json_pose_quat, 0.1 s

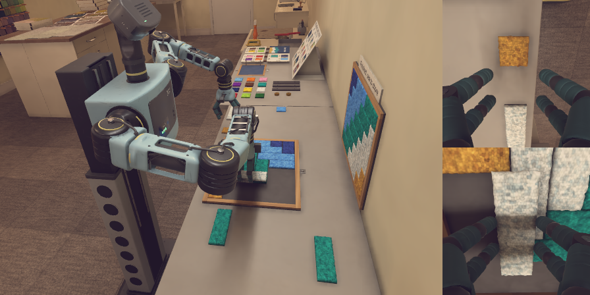R 363 34 46, 0 1 -100, 0 100 1, 43, tips 19 -29 131, 19 30 131, -19 30 131, -19 -30 131. L 228 437 67, 0 1 -100, -100 3 0, 52, tips 19 34 131, 19 -34 131, -19 -34 131, -19 34 131. Base. Camera 484 -837 711, -19 82 -53, 98 18 -7
{"right": {"position": [0.363, 0.034, 0.046], "rotation": [0.001, 0.001, 1.000, 0.003], "gripper": 0.043, "thumb": [0.019, -0.029, 0.131], "index": [0.019, 0.030, 0.131], "middle": [-0.019, 0.030, 0.131], "ring": [-0.019, -0.030, 0.131]}, "left": {"position": [0.228, 0.437, 0.067], "rotation": [0.002, -0.698, 0.716, 0.002], "gripper": 0.052, "thumb": [0.019, 0.034, 0.131], "index": [0.019, -0.034, 0.131], "middle": [-0.019, -0.034, 0.131], "ring": [-0.019, 0.034, 0.131]}, "base": [0.000, 0.000, 0.000]}

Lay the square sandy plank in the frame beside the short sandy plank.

{"right": {"position": [0.363, 0.035, 0.046], "rotation": [0.002, 0.001, 1.000, 0.001], "gripper": 0.029, "thumb": [0.019, -0.026, 0.130], "index": [0.019, 0.024, 0.130], "middle": [-0.019, 0.025, 0.130], "ring": [-0.019, -0.024, 0.130]}, "left": {"position": [0.228, 0.439, 0.066], "rotation": [0.000, -0.698, 0.716, 0.001], "thumb": [0.019, 0.033, 0.131], "index": [0.019, -0.035, 0.131], "ring": [-0.019, 0.033, 0.131]}, "base": [0.004, -0.034, 0.000]}
